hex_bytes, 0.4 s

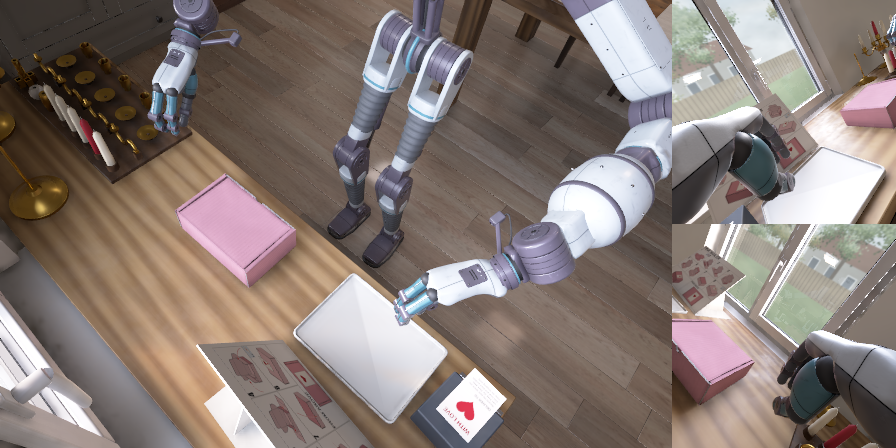R -317 786 778, -12 94 -31, -34 -34 -88, 22, tips 22 35 153, 30 77 154, 6 78 154. L 192 810 347, -45 88 -12, 81 46 35, 26, tips 21 -35 153, 30 -81 155, 6 -81 154. Camera 1720, 5 83 55, 100 -6 0

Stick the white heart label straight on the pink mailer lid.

7E17F07F57F67FF7FBEBB8028478018007B58018007B3801433B7463F9B75ED5A1C7E800800800800800800800800800
